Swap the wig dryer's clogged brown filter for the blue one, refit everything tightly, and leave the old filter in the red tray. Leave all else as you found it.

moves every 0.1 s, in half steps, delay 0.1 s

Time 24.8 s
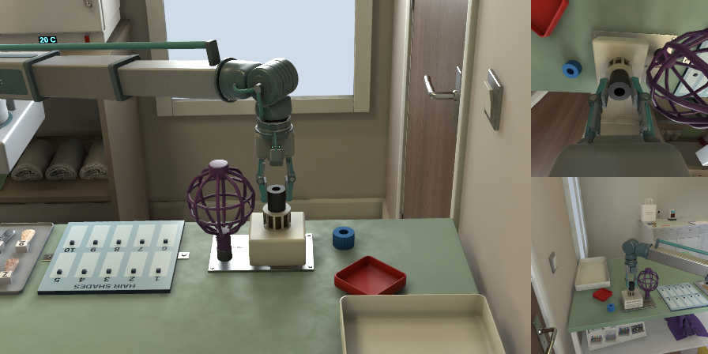C528 R503685593500600500401500484034e483633608

R502500501500398500500
R502500501500436500510
R500500500500470500508
R500500500500488500500
hold
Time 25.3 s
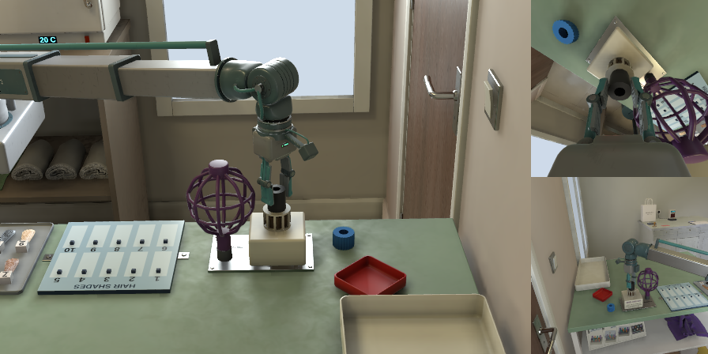C528 R503685594500600500426500432039e483633608

R500500500
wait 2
R500500500500546500500
R500500500500592500500
R500500500500626500500
R500500500500636500500
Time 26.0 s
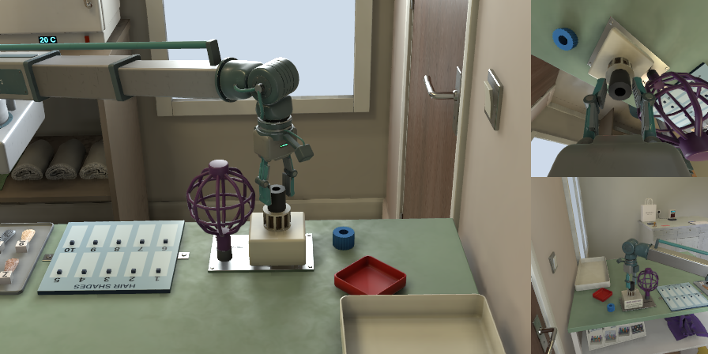C528 R503685594500600500414500449042e483633608

R500500500500638500500
R500500500500640500500
R500500500500640500500
R500500500500640500500
R500500500500640500500
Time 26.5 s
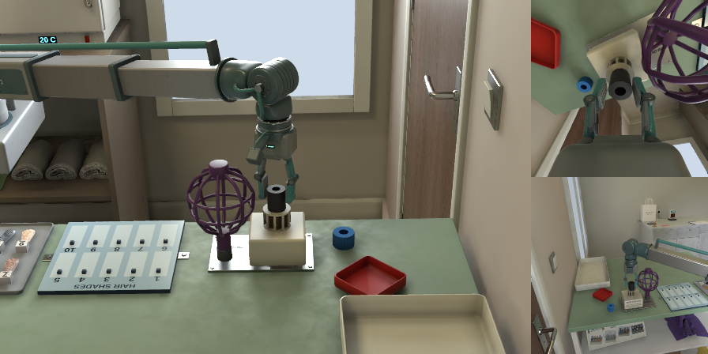C528 R503685594500600500411500546042e483633608

R500500500500640500500
R500500500500640500500
R500500500500640500500
R500500500500640500500
R500500500502640501500
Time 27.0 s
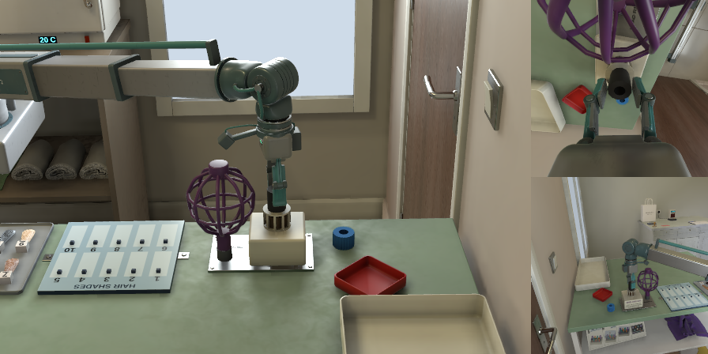C528 R503685594500600500494500600042e483633609

R500500500502640501500
R500500500500642500500
R500500500500642500500
R500500500500640500500
R500500500500640500500
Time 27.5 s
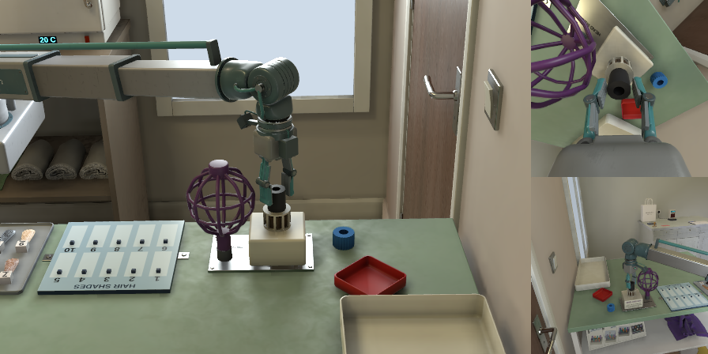C528 R503685594500600500583500556042e484633608

R498500499500640500500
R500500500500640500500
R500500500500640500500
R500500500500640500500
R500500500500640500500
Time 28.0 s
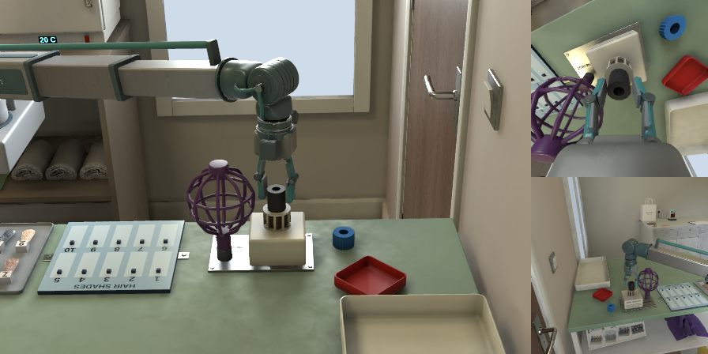C528 R503685594500600500591500459042e483633608

R500500500500640500500
R500500500500640500500
R500500500500640500500
R500500500500634500500
R500500500500596500500
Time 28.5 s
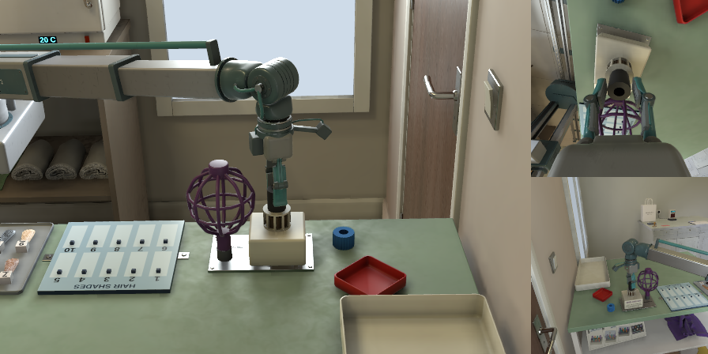C528 R503685594500600500511500401042e483633608

hold
hold
R500500500500504500460
R500500500500500500460
R500500500500500500460
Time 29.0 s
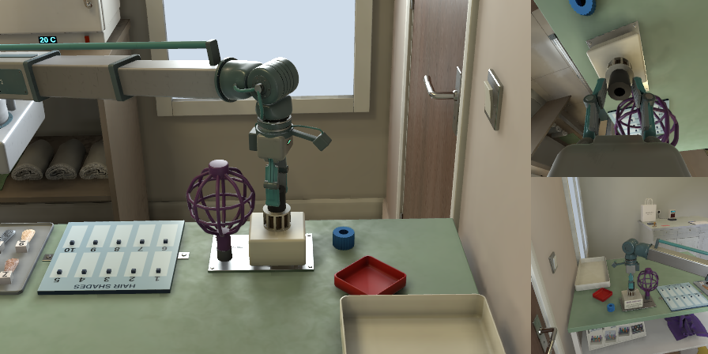C528 R503685594500600500470500405041e483633608

R500500500500500500465
hold
hold
hold
hold
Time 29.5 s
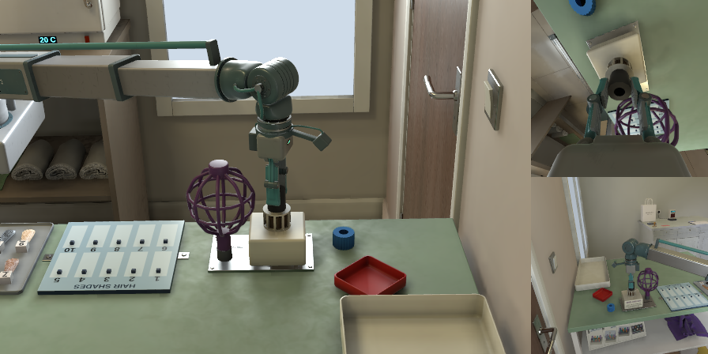C528 R503685594500600500470500405034e483633608

R500500500500454500500
R500500500500406500500
R500500500500372500500
R500500500500362500500
R500500500500358500500
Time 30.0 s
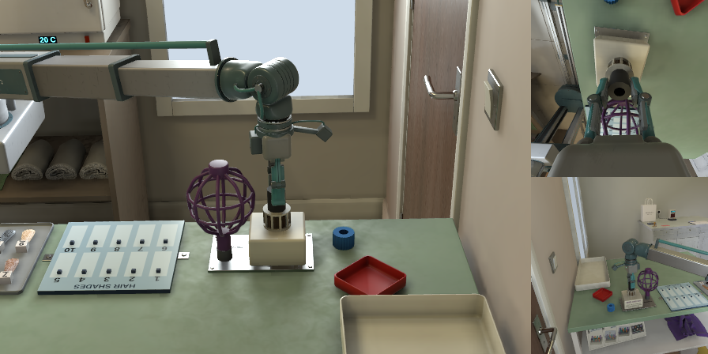C528 R503685594500600500521500402034e483633608

R500500500500358500500
R500500500500358500500
R501500498500358500500
R501500498500358500500
R501500498500358500500
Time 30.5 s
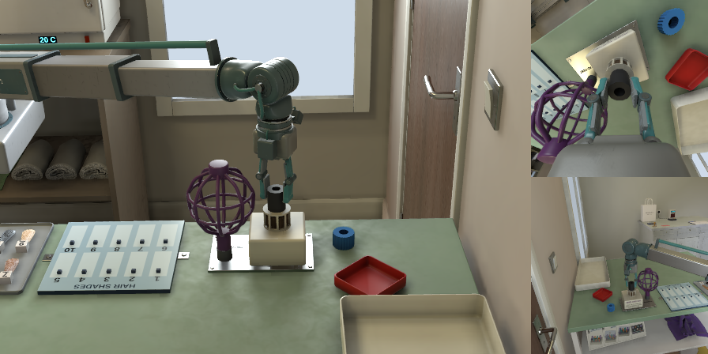C528 R503685594500600500595500469034e483633609

R501500498500356500500
R501500498500356500500
R501500498500356500500
R502500496500358500500
R504500497500358500500
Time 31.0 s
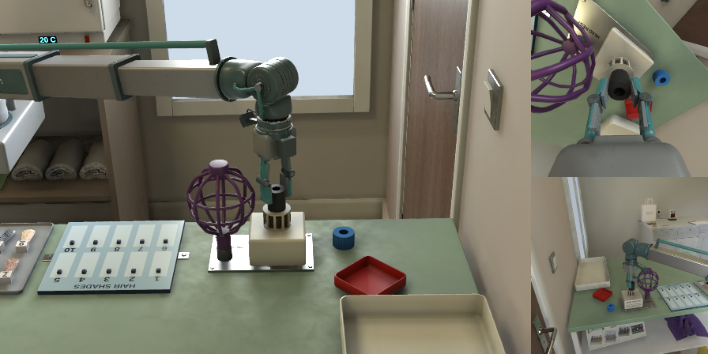C528 R503685594500600500574500567034e483633609

R504500497500358500500
R503500499500358500500
R503500499500358500500
R503500499500356500500
R503500499500356500500
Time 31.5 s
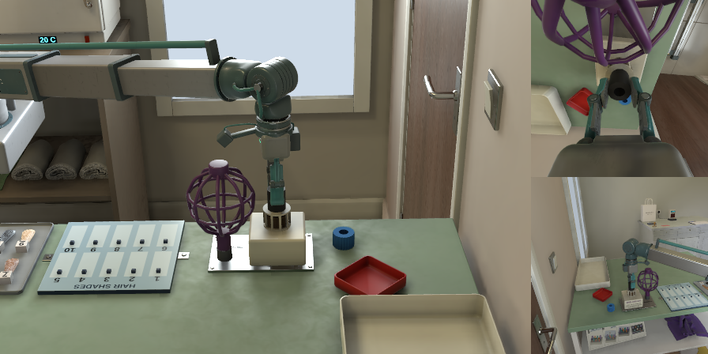C528 R503685594500600500480500598034e483633609

R503500499500356500500
R503500499500358500500
R504500502500358500500
R502500501500358500500
R502500501500356500500
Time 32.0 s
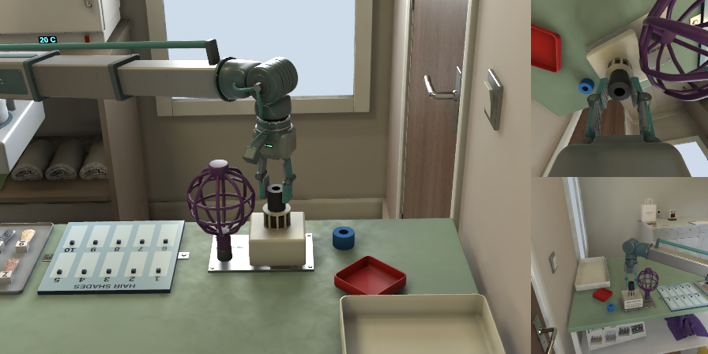C528 R503685593500600500405500531034e483633608

R502500501500364500500
R502500501500396500500
R502500501500434500510
R502500501500468500508
hold
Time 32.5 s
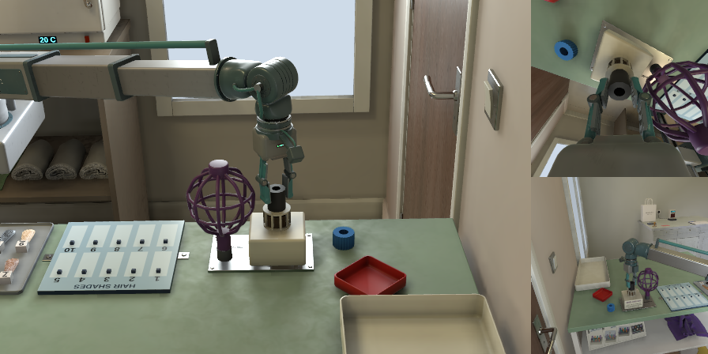C528 R503685594500600500411500455035e483633608

hold
hold
hold
R500500500500544500500
R500500500500590500500
R500500500500624500500
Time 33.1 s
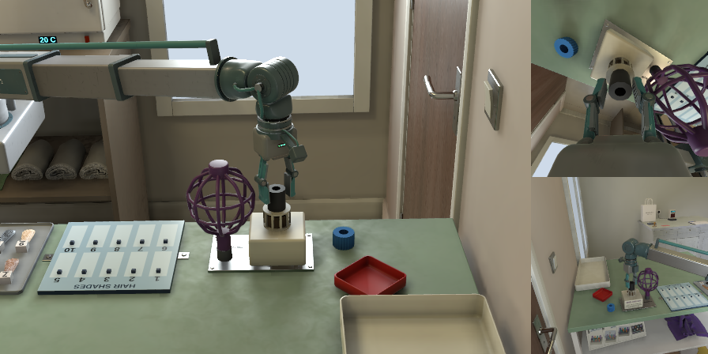C528 R503685594500600500409500457042e483633608

R500500500500634500500
R500500500500636500500
R500500500500638500500
R500500500500638500500
R500500500502638501500
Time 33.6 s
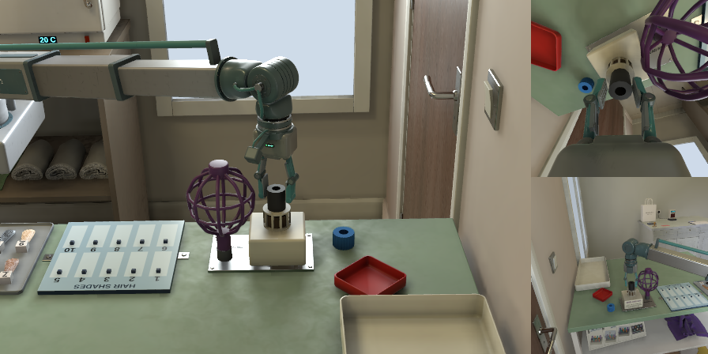C528 R503685594500600500413500549042e483633609

R500500500502638501500
R500500500500638500500
R500500500500638500500
R500500500500638500500
R500500500500638500500
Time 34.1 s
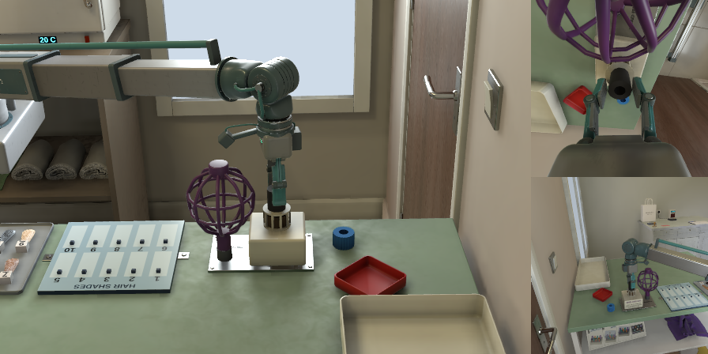C528 R503685594500600500495500600042e484633608

R498500499500638500500
R500500500500638500500
R500500500500638500500
R500500500500636500500
R500500500500636500500
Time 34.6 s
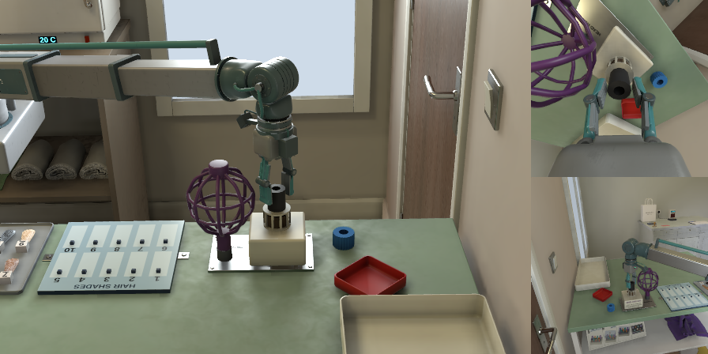C528 R503685594500600500582500557042e483633608

R500500500500638500500
R500500500500638500500
R500500500500638500500
R500500500500638500500
R500500500500638500500
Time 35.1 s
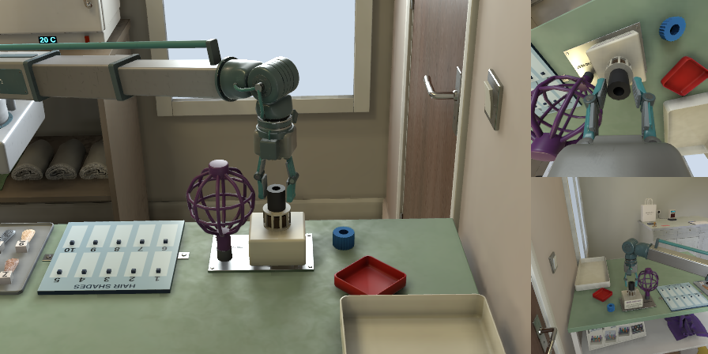C528 R503685594500600500592500461042e484633608

R500500500500638500500
R500500500500638500500
R500500500500630500500
R500500500500592500500
R500500500500550500500
